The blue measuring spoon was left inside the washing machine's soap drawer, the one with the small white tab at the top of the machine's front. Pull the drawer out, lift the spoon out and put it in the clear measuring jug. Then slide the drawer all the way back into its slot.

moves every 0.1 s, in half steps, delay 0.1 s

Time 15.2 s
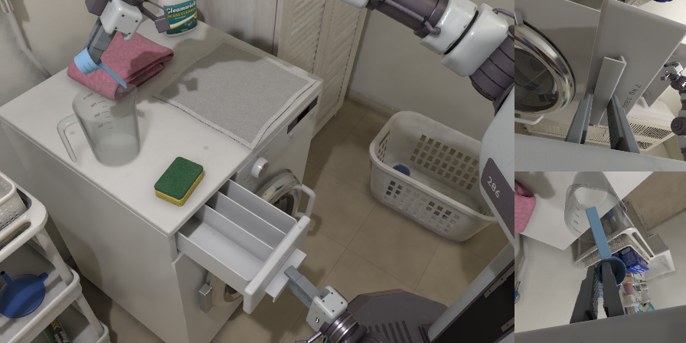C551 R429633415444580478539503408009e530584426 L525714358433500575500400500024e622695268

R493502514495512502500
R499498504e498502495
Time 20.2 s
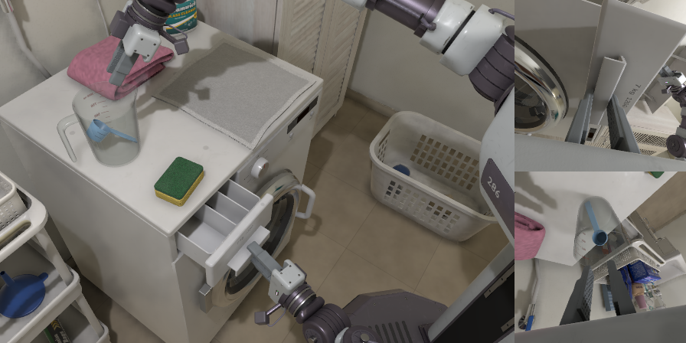C551 R437646418447583482532500405024e534592441 L503714373434499575500400500024e603695283

L420500555
L433500547
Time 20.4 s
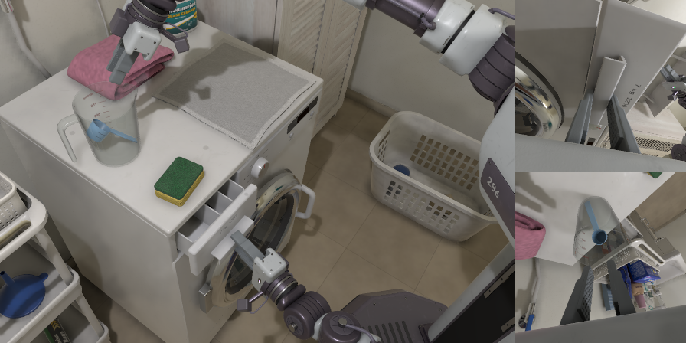C551 R437645418447583482532500405024e535591441 L495714379434499575501400500024e594693290

L450500534
L464500524
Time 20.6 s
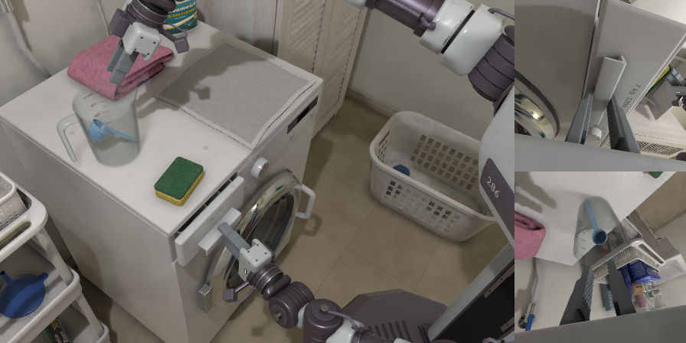C551 R437645418447583482532500405024e535591441 L488714384434499575501400499024e587690296

L473500518
L476500515
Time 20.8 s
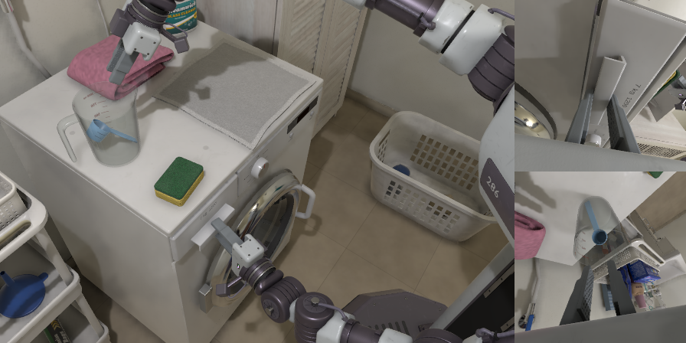C551 R437645418447583482532500405024e535591441 L485714386434499575501400500024e583687300

L479500512
L482500511
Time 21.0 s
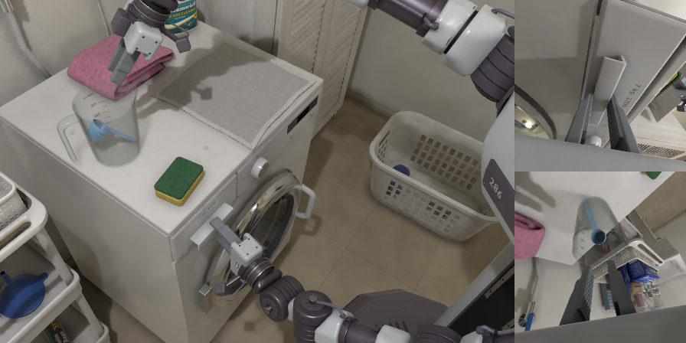C551 R438644417447583482532500405024e535591441 L485715386434499575501400499024e581686302

L488500504
L496500501
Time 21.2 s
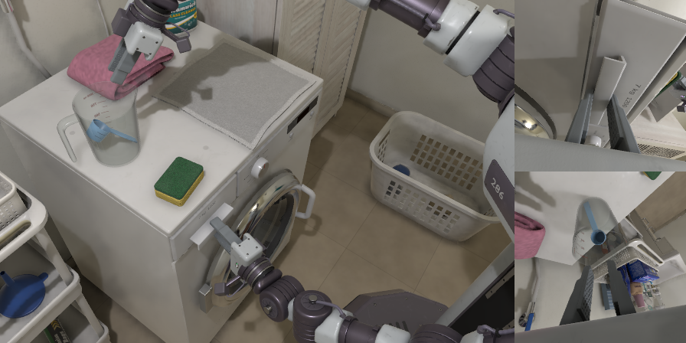C551 R438645417447583482532500405024e534591440 L485715386434499575501400499024e581685302

L497500501
L497500501
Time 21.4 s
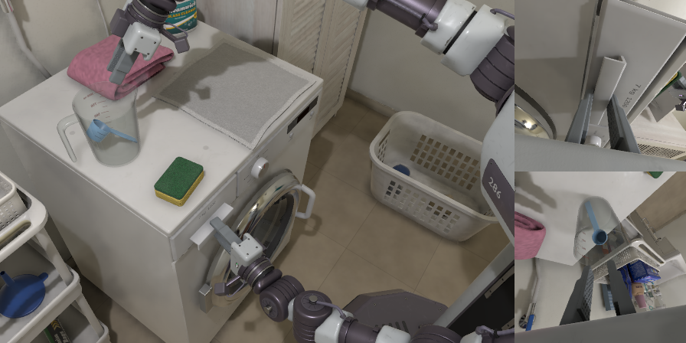C551 R437645418447583482532500405024e534591440 L485715386434499575501400500024e581686301

L497500501
hold
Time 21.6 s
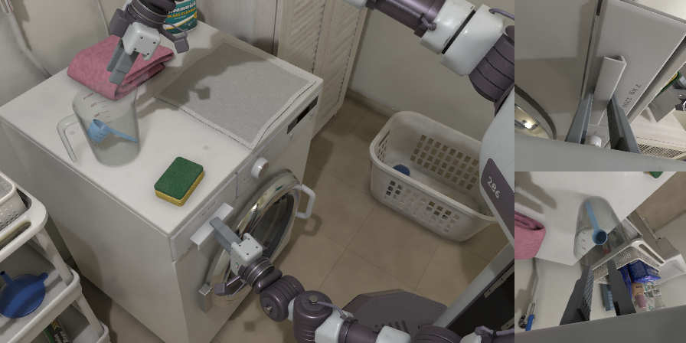C551 R437645418447583482532500405024e534591440 L485715386434499575501400500024e582686301

R502498501
hold
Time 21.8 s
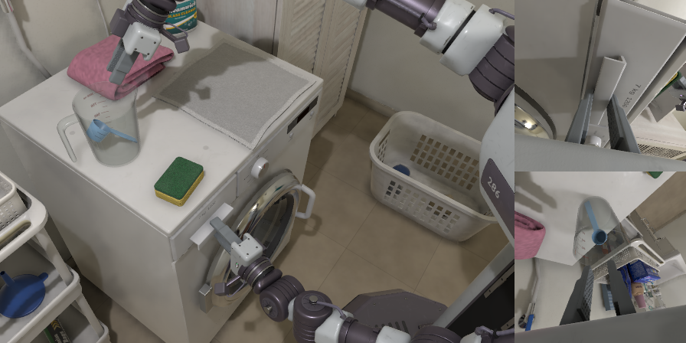C551 R437645418447583482532500405024e534591441 L485715386434499575501400500024e582686301

hold
L500500500498498499518
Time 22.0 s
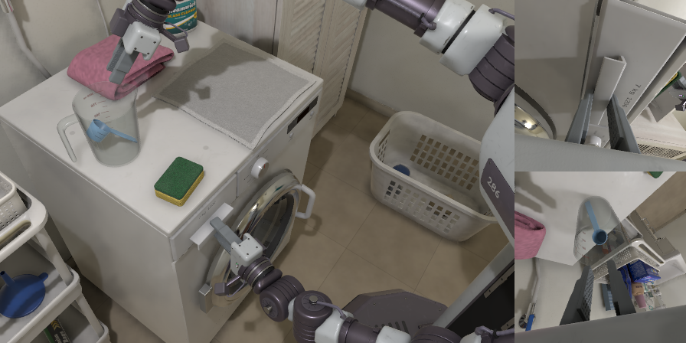C551 R437645418447583482532500405024e534591441 L485715386434499575501400500024e582686301

R505498498 L503498497
R523496495 L518498485
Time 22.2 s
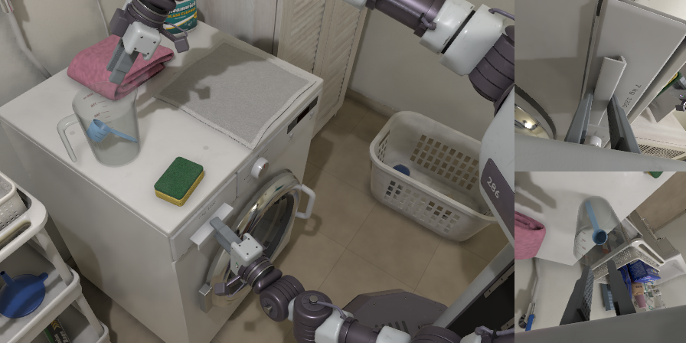C551 R437645418447583482532500405024e534591440 L485715386433500575500400500027e582686301

R545492492 L536496470
R570488488e537500553 L552492452
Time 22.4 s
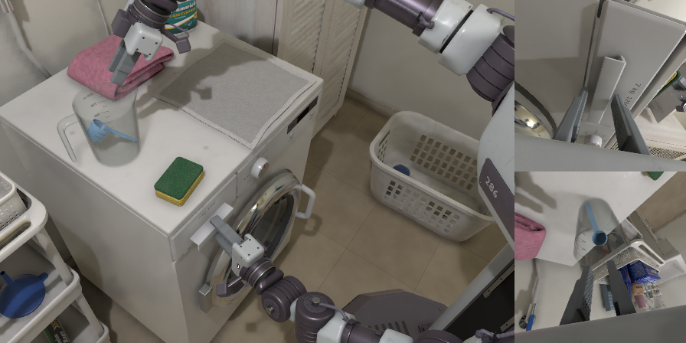C551 R438646418447583482532499405024e535591442 L485715385433500574500400500039e583687300

R586488485 L562486443
R587490486 L568476432
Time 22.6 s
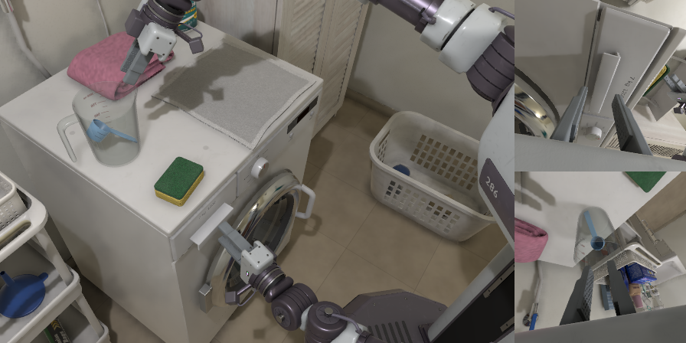C551 R446644417447583482532500405024e539591448 L492714379433501574500400501042e589691295

R580492487 L570466431
R563494490 L565462433
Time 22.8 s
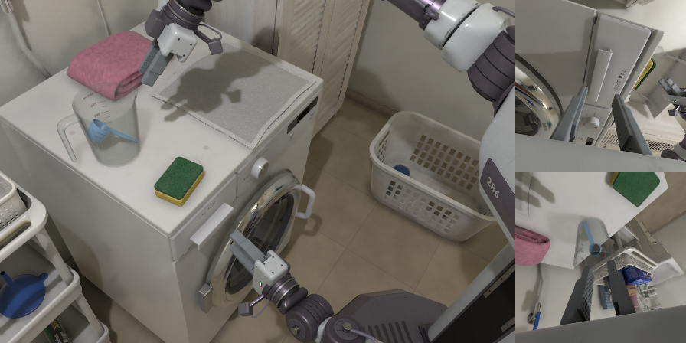C551 R455643415447583482532500405024e544592454 L499712373433501574500400501042e596694287

R543494491 L557462444
R523496495 L542470457502500501500
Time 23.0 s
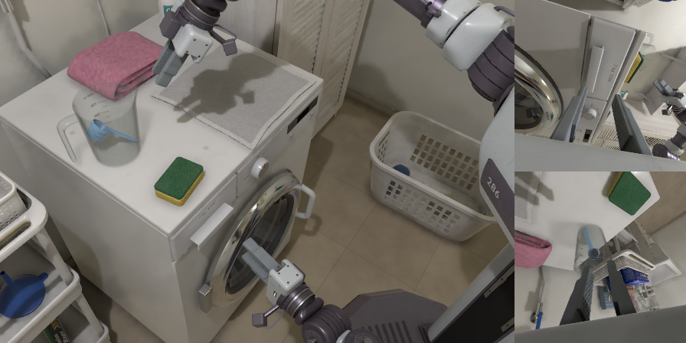C551 R460643414447583482532500405024e548593458 L505708366433501574500400501042e603695279

L529478472
L515488486
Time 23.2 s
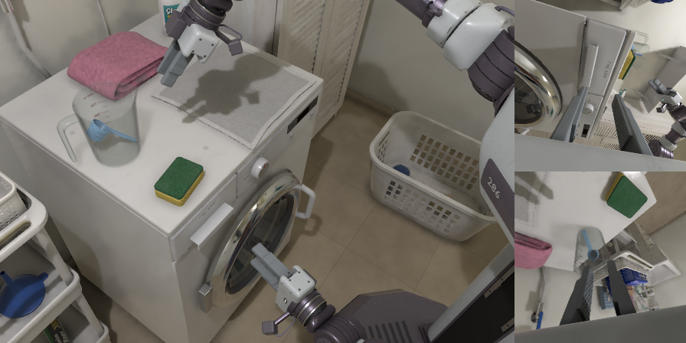C551 R462643414447583482532500405024e549593459 L509705363433501574500400500042e608695274

L506494494
hold
